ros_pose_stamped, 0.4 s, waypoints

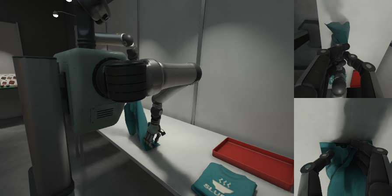R 458 49 32, -1 11 -99, -100 -1 1, 40, tips 0 -30 145, 23 28 146, 0 29 146, -23 28 146. L 451 234 399, 9 1 -100, 100 1 9, 0, tips 0 9 144, 23 6 144, 0 -9 148, -23 2 144. Base. Camera -147 -566 533, 65 73 -22, 75 -66 1
right_pose: {position: {x: 0.4576, y: 0.0492, z: 0.0319}, orientation: {x: -0.709, y: 0.703, z: 0.044, w: 0.037}}
right_gripper: {position: 0.0405}
right_thumb: {thumb_x: 0.0000, thumb_y: -0.0296, thumb_z: 0.1448}
right_index: {index_x: 0.0230, index_y: 0.0276, index_z: 0.1461}
right_middle: {middle_x: 0.0000, middle_y: 0.0285, middle_z: 0.1464}
right_ring: {ring_x: -0.0230, ring_y: 0.0277, ring_z: 0.1461}
left_pose: {position: {x: 0.4515, y: 0.2339, z: 0.3988}, orientation: {x: 0.704, y: 0.709, z: 0.035, w: 0.032}}
left_gripper: {position: 0.0000}
left_thumb: {thumb_x: 0.0000, thumb_y: 0.0086, thumb_z: 0.1444}
left_index: {index_x: 0.0230, index_y: 0.0055, index_z: 0.1438}
left_middle: {middle_x: 0.0000, middle_y: -0.0090, middle_z: 0.1483}
left_ring: {ring_x: -0.0230, ring_y: 0.0020, ring_z: 0.1440}
base: {forward: 0.0000, left: 0.0000, turn_left: 0.000}

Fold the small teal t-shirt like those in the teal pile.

right_pose: {position: {x: 0.4510, y: 0.0417, z: 0.0519}, orientation: {x: -0.706, y: 0.701, z: 0.073, w: 0.069}}
right_gripper: {position: 0.0401}
right_thumb: {thumb_x: 0.0000, thumb_y: -0.0301, thumb_z: 0.1446}
right_index: {index_x: 0.0230, index_y: 0.0285, index_z: 0.1460}
right_ring: {ring_x: -0.0230, ring_y: 0.0281, ring_z: 0.1462}
left_pose: {position: {x: 0.4516, y: 0.2337, z: 0.3989}, orientation: {x: 0.704, y: 0.709, z: 0.034, w: 0.033}}
left_thumb: {thumb_x: 0.0000, thumb_y: -0.0026, thumb_z: 0.1389}
left_index: {index_x: 0.0230, index_y: 0.0063, index_z: 0.1434}
left_middle: {middle_x: 0.0000, middle_y: 0.0027, middle_z: 0.1436}
left_ring: {ring_x: -0.0230, ring_y: 0.0023, ring_z: 0.1438}
base: {forward: -0.0001, left: 0.0001, turn_left: 0.000}
